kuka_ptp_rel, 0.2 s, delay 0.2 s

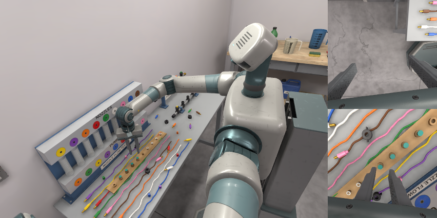R joints 78 12 -88 90 -102 90 137, 588 32 85, -1 0 -100, 86 52 -1, 31. L joints 18 108 -22 111 105 -81 14, 397 603 261, 0 0 -100, 0 -100 0, 128. Torso joints 773. Base. Camera 76 613 876, 38 -73 -57, -91 -40 -9

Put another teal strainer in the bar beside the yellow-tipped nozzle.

R: PTP_REL {A1 -0.21, A2 -6.11, A3 -0.41, A4 -8.14, A5 -0.09, A6 -0.91, A7 -5.82}
L: PTP_REL {A1 -0.02, A2 0.01, A3 0.05, A4 0.05, A5 0.00, A6 -0.01, A7 0.06}
